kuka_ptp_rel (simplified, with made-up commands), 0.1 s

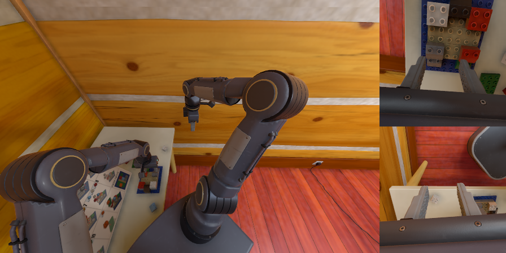R joints 40 3 22 104 -22 68 -61, 362 -380 1034, 0 0 -100, -78 63 0, 43. L joints -40 61 -2 91 -21 43 16, 407 -102 830, 1 0 -100, 65 76 0, 51. Torso joints 512. Base. Camera 30 -56 1525, 50 -46 -73, -68 -74 0

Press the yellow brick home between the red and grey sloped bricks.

L: PTP_REL {A1 2.07, A2 -0.63, A3 -0.40, A4 -2.30, A5 0.45, A6 1.66, A7 -1.05}
